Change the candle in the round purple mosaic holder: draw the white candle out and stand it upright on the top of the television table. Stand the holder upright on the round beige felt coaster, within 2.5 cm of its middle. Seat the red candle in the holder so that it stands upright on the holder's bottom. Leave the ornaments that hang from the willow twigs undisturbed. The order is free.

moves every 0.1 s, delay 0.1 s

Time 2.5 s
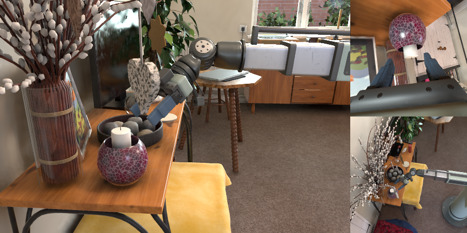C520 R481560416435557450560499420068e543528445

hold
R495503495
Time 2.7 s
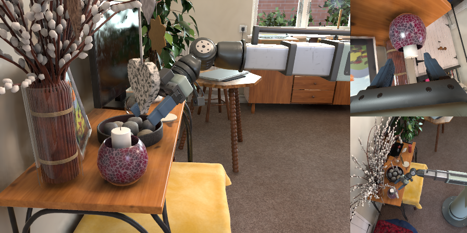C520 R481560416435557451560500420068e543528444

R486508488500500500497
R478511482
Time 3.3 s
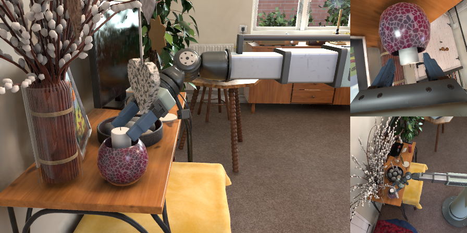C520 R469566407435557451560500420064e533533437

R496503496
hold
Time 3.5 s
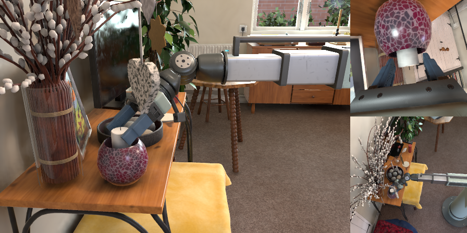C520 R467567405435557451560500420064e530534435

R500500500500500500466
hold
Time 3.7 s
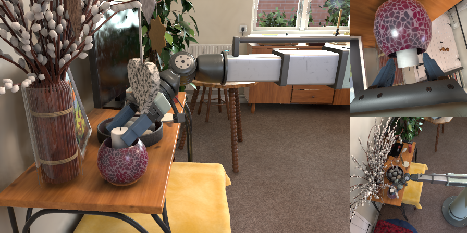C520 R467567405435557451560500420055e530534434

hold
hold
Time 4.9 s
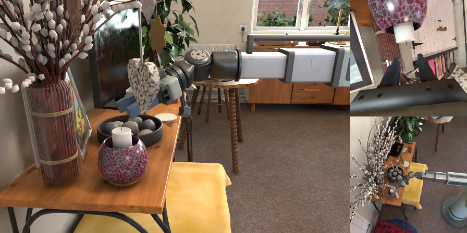C520 R473550409423529442560500420032e542534442

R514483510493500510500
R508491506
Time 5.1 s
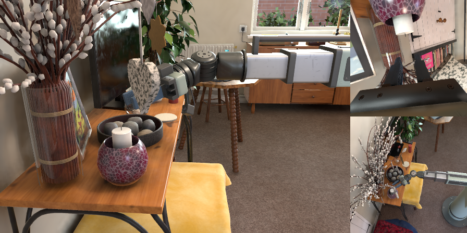C520 R476546412422520441560500420030e546535445

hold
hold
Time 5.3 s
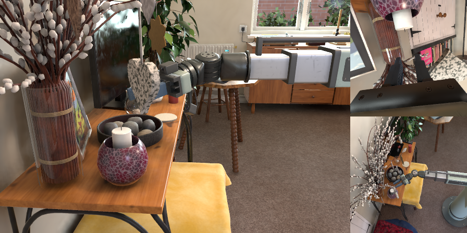C520 R477545412421518441560500420030e547535445

R500504500502500497506
R500508500504500494516
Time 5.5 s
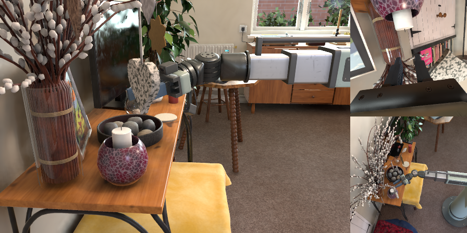C520 R477546412422520441560500420030e547535445

R500512499506500491500
R499515499508500489526
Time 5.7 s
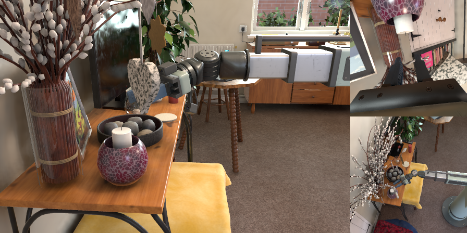C520 R477549412423528442560500420036e546533445

R499516499509500488500
R499517500509500487519
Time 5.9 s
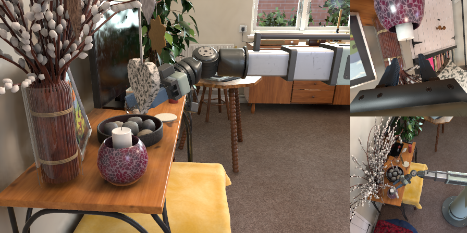C520 R476551412425535444560500420049e545532444

R500516501509500488500
R500513500508500490505
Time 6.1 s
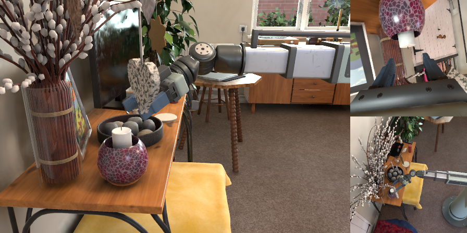C520 R476555412429546447560500420064e542530443

R500510499505500493500
R500507500504500495500
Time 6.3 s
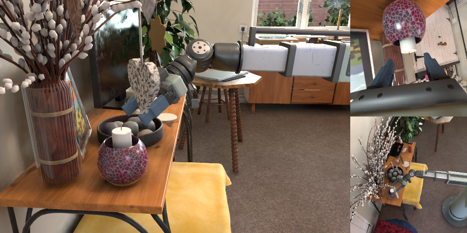C520 R476558412432554449560500420068e540528441

R500504500502500497500
R500501500
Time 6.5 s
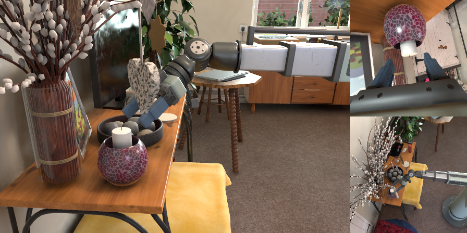C520 R476559412434557451560500420068e539528440

hold
hold
R494505495
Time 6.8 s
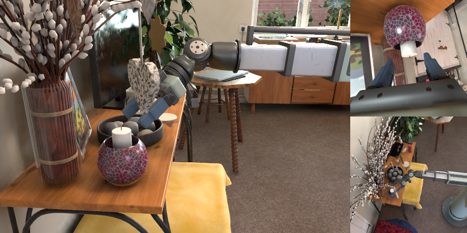C520 R476559412434557451560500420068e539528440

R487511490500500500497
R484514488
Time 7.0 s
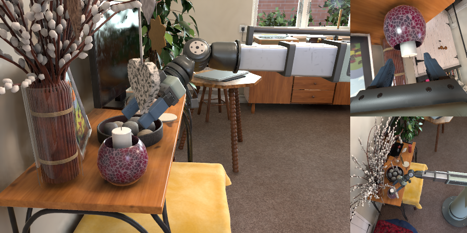C520 R475560411434557451560500420068e538528440

R485513488
R487511489
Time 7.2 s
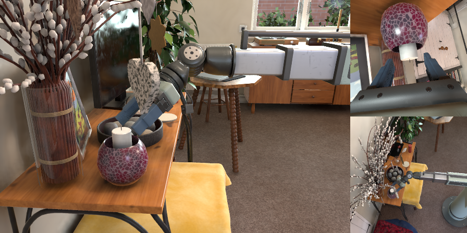C520 R471564408434557451560500420065e533532436

R490508492
R495505497
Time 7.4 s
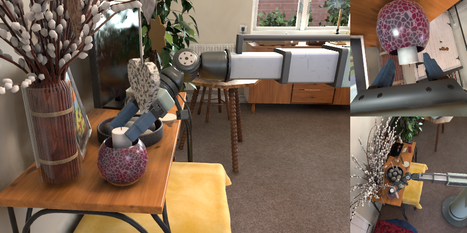C520 R468566405434557451560500420065e531534434

hold
hold
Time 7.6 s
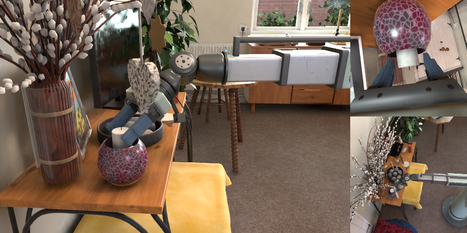C520 R468567405434557451560500420065e530534434

R500500500500500500465
hold
hold
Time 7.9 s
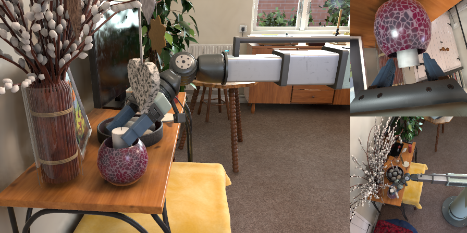C520 R468567405434557451560500420065e530534434

hold
hold
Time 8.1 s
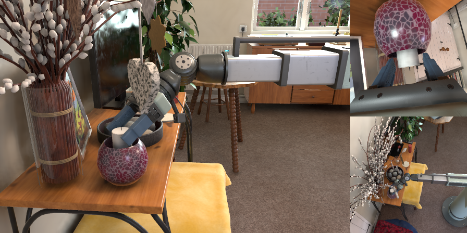C520 R468567405434557451560500420059e530534434

hold
hold
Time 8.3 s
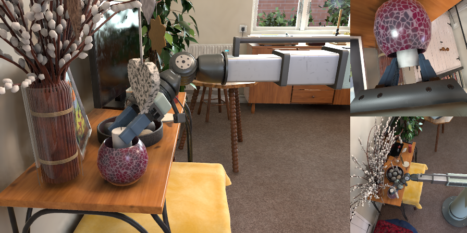C520 R468567405434557451560500420044e530534434

hold
R500498500
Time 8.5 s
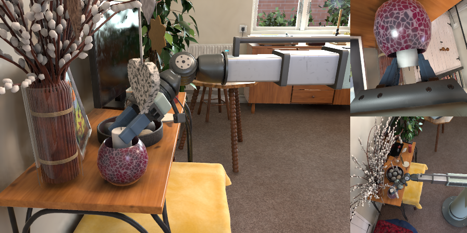C520 R468567405434557451560500420043e530534434

R501492501499500502500
R501485501497500504500
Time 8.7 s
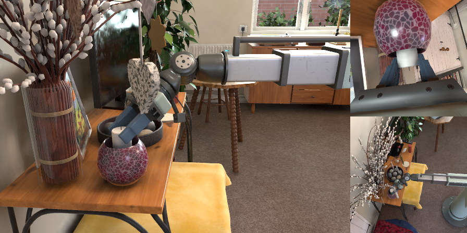C520 R468566405434557451560500420043e530534434

R503481503495500507500
R505478504493500510500
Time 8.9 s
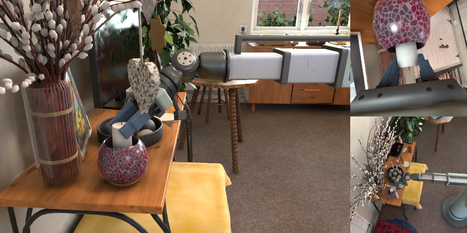C520 R468563405432553449560500420043e531533435

R507477505492500511500
R509477507492500511500
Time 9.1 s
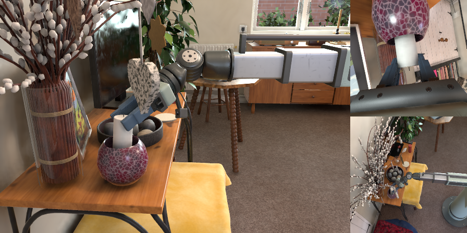C520 R470557407428542446560500420043e536533438

R511477509491500512500
R514478510491500512500
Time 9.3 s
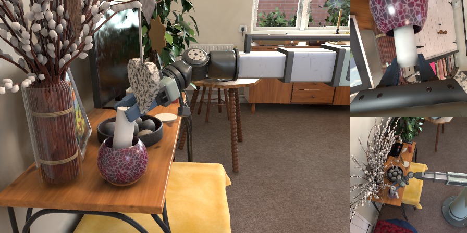C520 R471553408425535444560500420043e538533440

R515480511492500512500
R516481512492500511500
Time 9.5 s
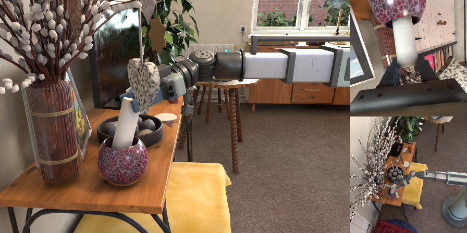C520 R475548410423525442560500420043e543534443

R514481511494500508500
R511483508497500504500
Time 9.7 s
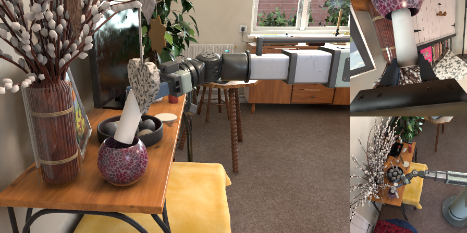C520 R479543414421514441560500420043e549535447

R506489504
R502496501
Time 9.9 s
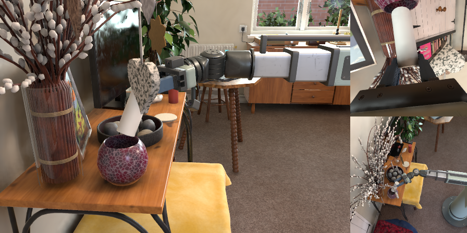C520 R480540415421513440560500420043e551533448

hold
hold
R498499505499504501500
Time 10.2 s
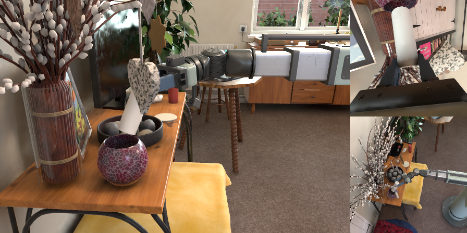C520 R480540415421513440560500420043e551533448

R496499511499509501500
R494499516500513500500
